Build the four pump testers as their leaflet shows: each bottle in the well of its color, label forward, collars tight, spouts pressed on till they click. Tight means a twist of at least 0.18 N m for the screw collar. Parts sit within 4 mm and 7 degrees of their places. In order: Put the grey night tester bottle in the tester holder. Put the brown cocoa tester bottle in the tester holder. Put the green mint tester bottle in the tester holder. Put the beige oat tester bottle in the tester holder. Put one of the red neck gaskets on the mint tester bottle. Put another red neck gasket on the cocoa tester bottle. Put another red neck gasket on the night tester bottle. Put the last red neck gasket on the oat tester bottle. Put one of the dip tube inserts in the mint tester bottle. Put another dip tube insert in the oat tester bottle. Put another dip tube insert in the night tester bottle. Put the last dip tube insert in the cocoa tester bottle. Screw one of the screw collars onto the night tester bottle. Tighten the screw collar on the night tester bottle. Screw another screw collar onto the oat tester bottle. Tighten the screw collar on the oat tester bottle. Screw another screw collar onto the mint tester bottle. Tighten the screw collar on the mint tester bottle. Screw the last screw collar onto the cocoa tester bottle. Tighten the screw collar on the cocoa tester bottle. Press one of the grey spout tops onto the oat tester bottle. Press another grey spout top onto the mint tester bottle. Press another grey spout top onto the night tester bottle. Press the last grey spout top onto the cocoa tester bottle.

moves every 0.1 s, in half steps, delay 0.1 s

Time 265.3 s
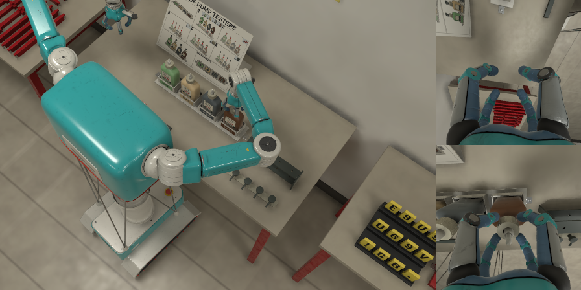C565 R533906481500600499507499400042t500473623i528500623m500528623r472500623e553852412 L415876558500600500529500404050t500531623i531500623m500468623r468500623e343822555

Rt500505500i496500500m500495500r504500500
Rt500504500i496500500m500495500r504500500
Rt500505500i496500500m500497500r504500500
Rt500499500i496500500m500500499r499500500
Rt500503499i496500499m500494498r504500499
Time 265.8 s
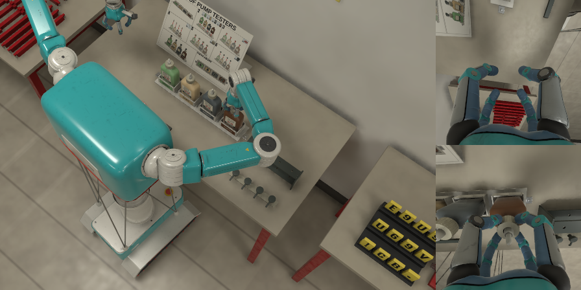C565 R533906481500600499507499400034t500477623i522500623m500524623r475500623e553852412 L415876558500600500529500404050t500531623i531500623m500468623r468500623e343822555

Rt500509496i488500495m500485494r513500495
Rt500514494i483500492m500479491r520500492
R499498498500504500500t500511495i486500493m500484493r515500493
R499498498500530500500i487500494
R499500498500558500500
R497500499500586500500r515500494e500500500
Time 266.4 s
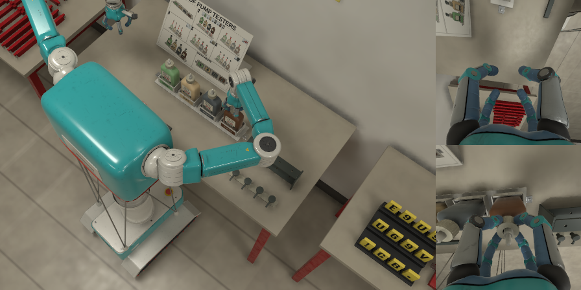C565 R533907481500600499498499400030t500478623i521500622m500522623r477500623e553852412 L415876558500600500529500404050t500531623i531500623m500468623r468500623e343822555

R497498499500608500500
R497498499500616500500t500511495i485500493m500482492r517500493
R499500498500616500500
R500500500501616502500m499482492
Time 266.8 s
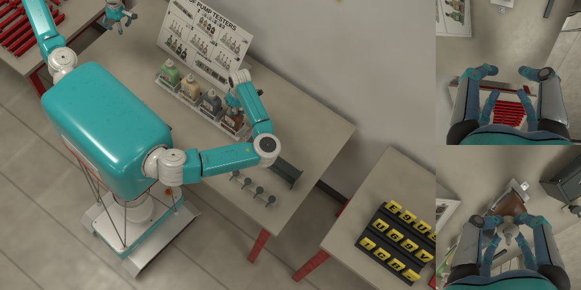C565 R533907481500600500431499427030t500479623i521500622m500522623r477500622e553852412 L415876558500600500529500404050t500531623i531500623m500468623r468500623e343822555

R500498500501618502500t500512495m499481492
R500498500500618500500t500514494i482500491m499479490r520500491
R497500499500618500500t500514493m499478489r521500490e500502500
R497500499500618500500m499478489
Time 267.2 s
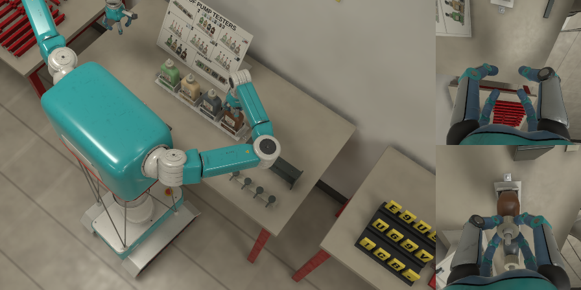C565 R533907481500600500401500516030t500479623i521500622m500522623r477500622e553854411 L415876558499600500529500404050t500531623i531500623m500468623r468500623e343822555

R499498498501618502500i482500491m499478489
R500498500501616502500
R500500500500618500500
R500500500500618500500
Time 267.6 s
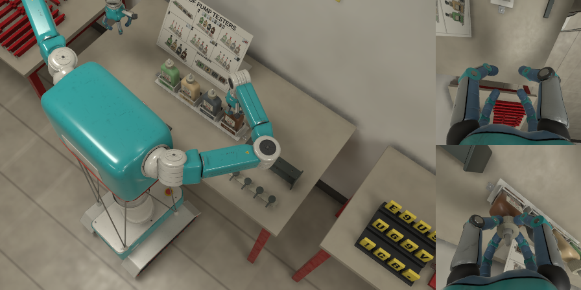C565 R533907481500600501439499579030t500479622i521500622m500522623r477500622e552856411 L415876558500600500529500404050t500531623i531500623m500468623r468500623e343822555

R499498498501618502500
R499500498501618502500m499478489
R499500498500616500500m499478490e499504503
R499500498500618500500m499478490
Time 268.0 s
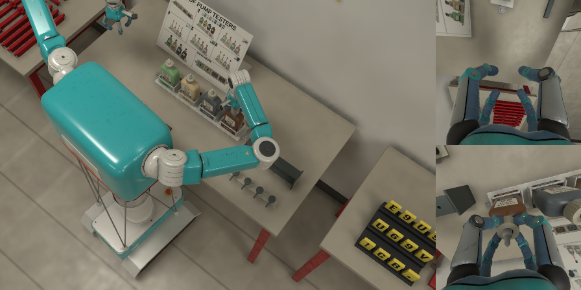C565 R533907481501600501531499595030t500479622i521500622m500522623r477500622e552858412 L415876558500600500529500404050t500531623i531500623m500468623r468500623e343822555

R500500500500620500500m499478490
R500500500501618502500m499478489
R500500500501618502500m499478489
R501500497500616500500m498478489
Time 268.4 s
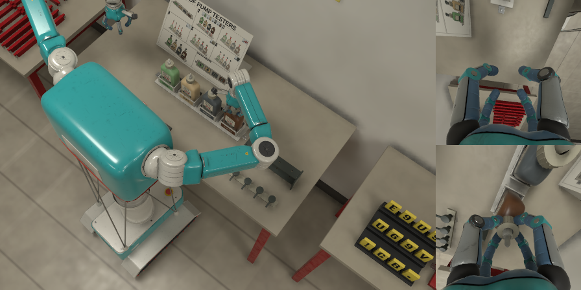C565 R533907481501600500589499546030t500479622i521500622m500522623r477500622e552860412 L415876558500600500529500404050t500531623i531500623m500468623r468500623e343822555

R499498498500616500500m498478490
R499500498500618500500m498478490
R499500498500614500500t500514494m498478489e496512501
R499498498500598500500m498478489
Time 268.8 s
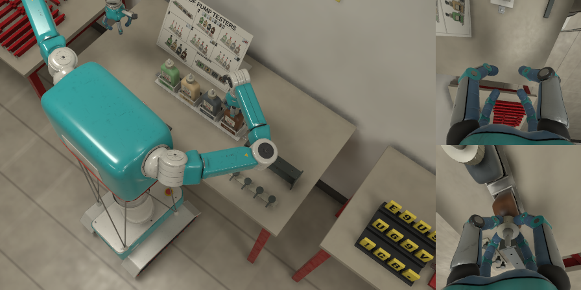C565 R533907481501600499588499453030t500479622i521500622m500522623r477500622e551864413 L415876558500600500529500404050t500531623i531500623m500468623r468500623e343822555

R499498498500576500500m498478489
R499498498500544500500m498479489
Rm498479489
Rm498479489
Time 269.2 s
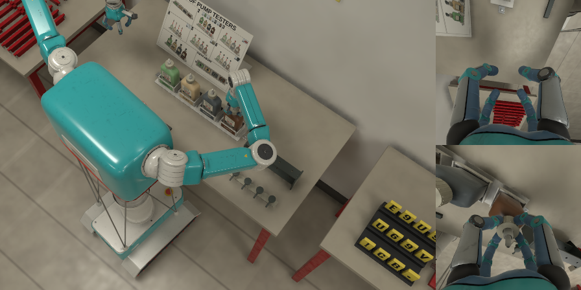C565 R533907481500600499558499418030t500479623i521500622m500522623r477500622e550865413 L415876558500600500529500404050t500531623i531500623m500468623r468500623e343822555

Rm498479490
Rt500511495i486500494m498484493r516500493
R500498500502498499500t500504498i495500498m499494498r506500498
R500496500502492499500t500499500i501500500m500501500r499500500
R499496498500482500500t500498500i502500500m500502500r498500500
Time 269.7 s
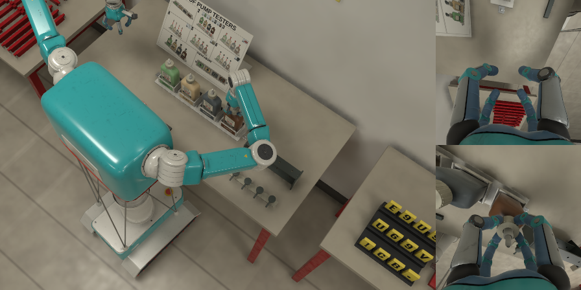C565 R533907481501600499559499419031t500478623i522500622m500523623r477500623e550865413 L415876558500600500529500404050t500531623i531500623m500468623r468500623e343822555

R499496498500468500500t500497500i503500500m500503500r497500500
R499498498500444500500t500496500i504500500m500504500r496500500
R497498499500420500500t500495500i505500500m500505500r495500500
R497496499500402500500r498500500e504482500
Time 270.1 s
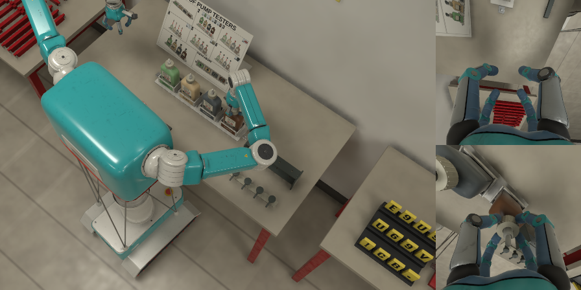C565 R533907481500600499586499449040t500473623i526500623m500527623r472500623e551864412 L415876558499600500529500404050t500531623i531500623m500468623r468500623e343822555

R500496500500392500500m500502500r499500500
R500496500500388500500i502500500
R499498498500388500500
R499498498502388499500
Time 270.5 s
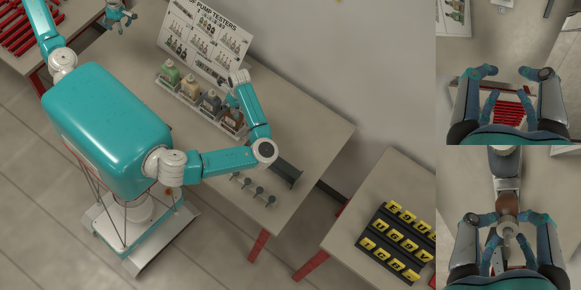C565 R533907481501600499598500518044t500471623i528500623m500529623r471500623e551861412 L415876558499600500529500404050t500531623i531500623m500468623r468500623e343822555

R499496498502386499500
R499496498499386498500
R497498499499388498500
R498498501500386500500e503484501
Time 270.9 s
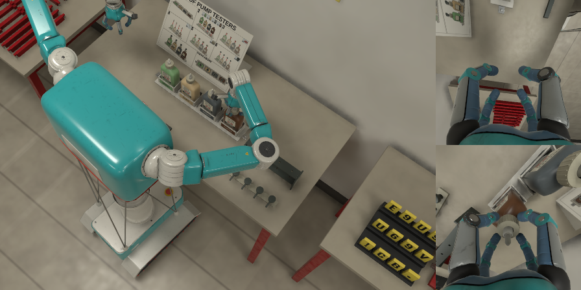C565 R533907481501600500552500585045t500471623i529500623m500529623r471500623e552859412 L415876558500600500529500404050t500531623i531500623m500468623r468500623e343822555

R500498500500386500500
R499496498500388500500
R499498498500388500500
R499498498499386498500
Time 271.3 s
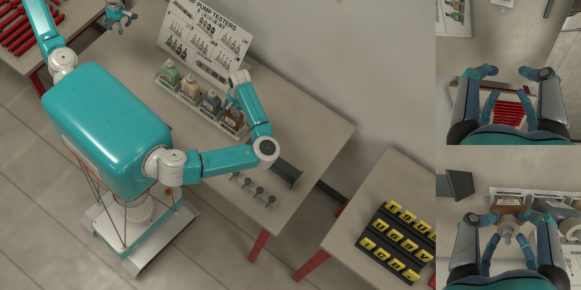C565 R533907481500600500462500592045t500471623i529500623m500529623r471500623e552856411 L415876558500600500529500404050t500531623i531500623m500468623r468500623e343822555

R499496498501386497500
R499496498502388499500
R499498498500386500500
R498498501500386500500
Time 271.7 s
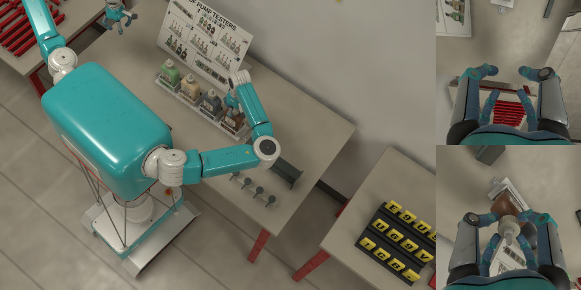C565 R533907481500600501410500544045t500471623i529500623m500529623r471500623e553855411 L415876558500600500529500404050t500531623i531500623m500468623r468500623e343822555

R498496501500386500500
R497498499499386498500e501486502
R499498498499386498500
R499496498500388500500
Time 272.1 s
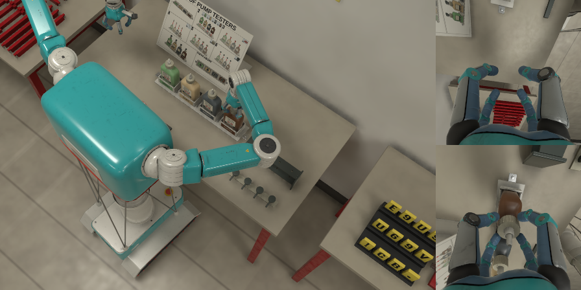C565 R533907481500600499412499452045t500471623i529500623m500529623r471500623e553853412 L415876558500600500529500404050t500531623i531500623m500468623r468500623e343822555

R499498498500390500500
R500498500502404499500
R498496501502426499500
R497496499500458500500
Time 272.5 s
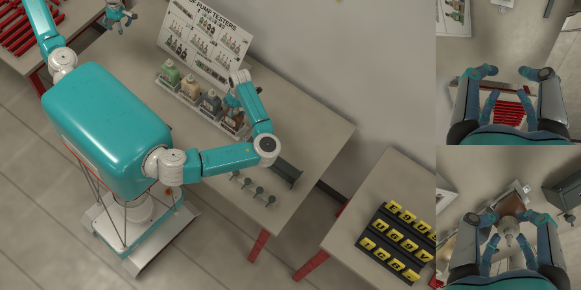C565 R533907481500600499464499407045t500471623i529500623m500529623r471500623e553852412 L415876558499600500529500404050t500531623i531500623m500468623r468500623e343822555

hold
R499498498
hold
Rt500504500i497500500m500496500r503500500
Ri496500500m500495500r504500500
Rt500504500m500495500
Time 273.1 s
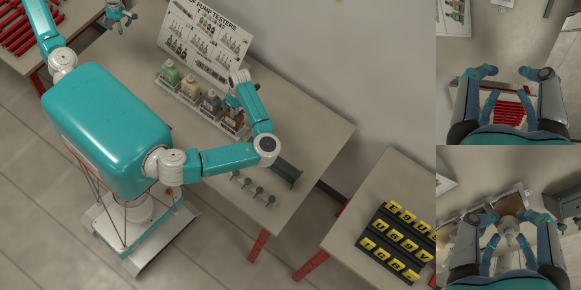C565 R533907481499600499469499405043t500472623i529500623m500529623r471500623e553852412 L415876558500600500529500404050t500531623i531500623m500468623r468500623e343822555

Rt500504500i496500500m500495500r504500500
Rt500504501i496500501m500495500r504500501
Rt500504500m500495499r504500500
Rt500499500i496500500m500500499r505500500
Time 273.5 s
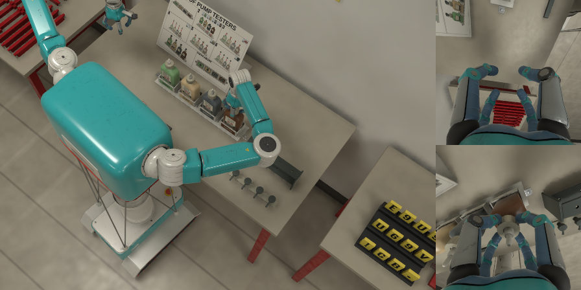C565 R533907481499600499469499405033t500477624i524500623m500524624r476500623e553852412 L415876558500600500529500404050t500531623i531500623m500468623r468500623e343822555

Rt500504498i496500498m500494498r504500498
Rt500510496i488500495m500486495r512500495
Rt500516493i481500490m500478490r519500490
R499498498500504500500t500516493i479500490m500477489r521500490
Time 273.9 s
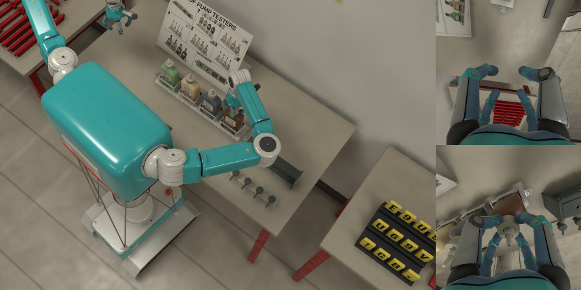C565 R533907481499600499469499405031t500478623i522500623m500522623r478500623e553852412 L415876558499600500529500404050t500531623i531500623m500468623r468500623e343822555

R499498498500528500500i479500490
R500498500500556500500
R498500501500582500500
R497500499500600500500
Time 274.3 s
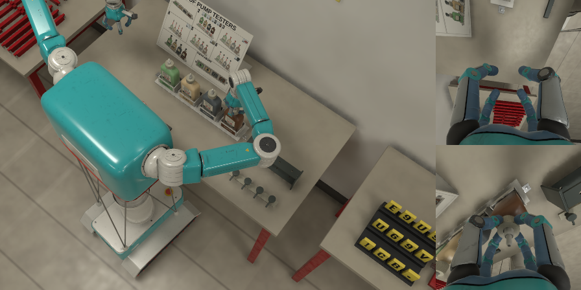C565 R533907481499600499444499417030t500479623i522500622m500522623r478500622e553853412 L415876558500600500529500404050t500531623i531500623m500468623r468500623e343822555

R499500498500610500500e500502500
R499500498500612500500
R499498498500612500500
R499498498500612500500
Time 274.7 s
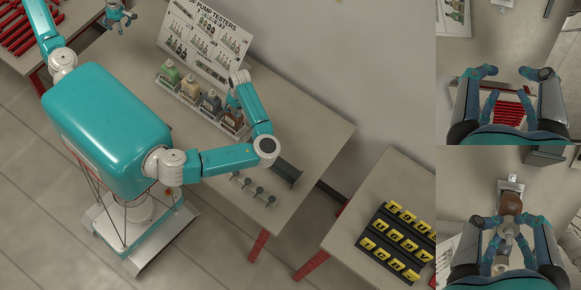C565 R533907481500600500400500494030t500479623i522500622m500522623r478500622e553854411 L415876558500600500529500404050t500531623i531500623m500468623r468500623e343822555

R500500500500612500500
R500500500501612502500
R499498498501612502500
R499498498500614500500
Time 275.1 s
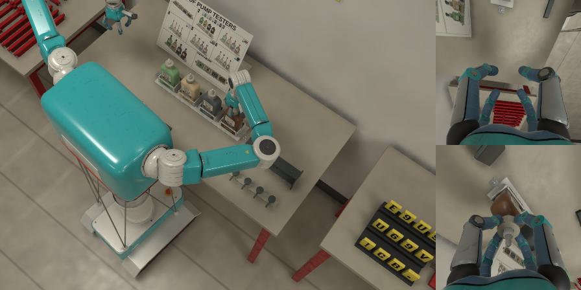C565 R533908481500600500421499561030t500479623i522500622m500522623r478500622e552856411 L415876558500600500529500404050t500531623i531500623m500468623r468500623e343822555

R500500500500612500500e499504503
R500500500500612500500
R499498498501612502500
R499500498501612502500
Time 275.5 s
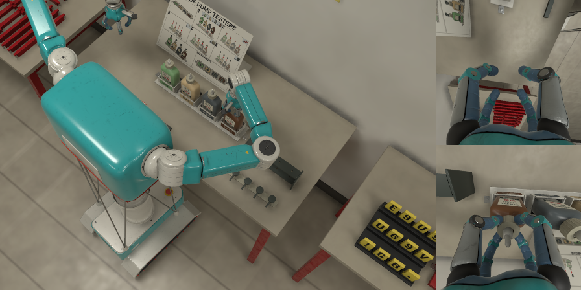C565 R533908481501600500502500600030t500479623i522500622m500522623r478500622e552858411 L415876558500600500529500404050t500531623i531500623m500468623r468500623e343822555

R500500500500612500500
R500498500500612500500
R499498498500612500500
R499498498500610500500e498506501
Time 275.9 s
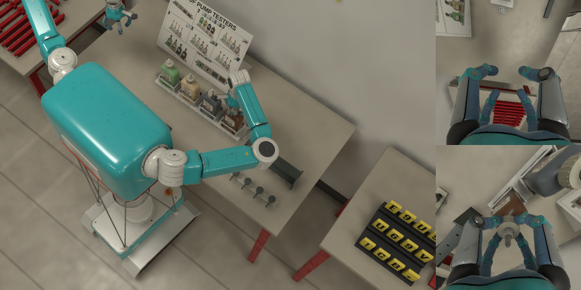C565 R533908481501600500568500573030t500479623i522500622m500522623r479500622e552859412 L415876558500600500529500404050t500531623i531500623m500468623r468500623e343822555

R500498500500594500500
R500498500500574500500
R499498498502544499500
R500498500502520499500
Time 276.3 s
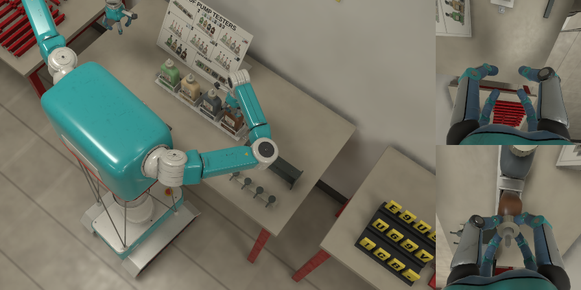C565 R533908481501600499598499522029t500479623i522500622m500521623r479500622e551861412 L415876558500600500529500404050t500531623i531500623m500468623r468500623e343822555

hold
hold
R500498500500504500500
hold
